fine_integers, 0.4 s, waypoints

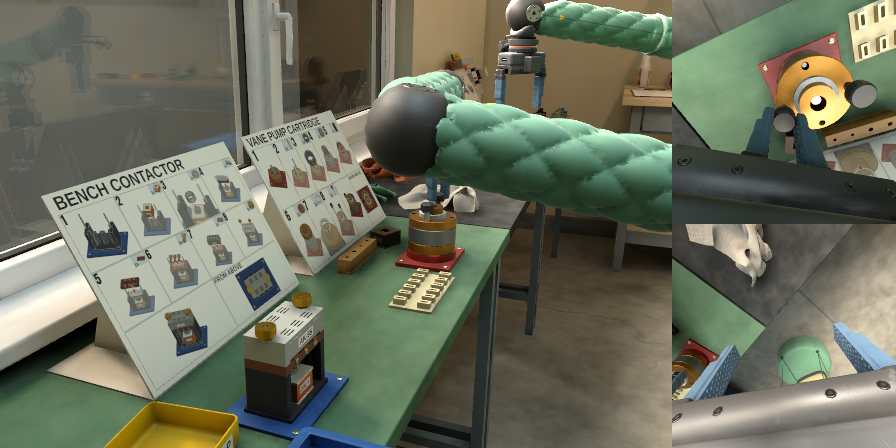R 756 -248 280, 0 1 -100, -32 -95 -1, 110. L 749 105 131, 1 0 -100, 28 96 0, 24. Camera 51 1210 474, 63 -71 -30, -75 -66 -1
75603,-24846,28045,-30933,5152,55,11000,74926,10452,13114,4481,31035,42,2444

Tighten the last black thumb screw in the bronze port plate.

75620,-24864,28032,-30944,5140,62,11000,74991,10475,13077,4356,31063,52,4666
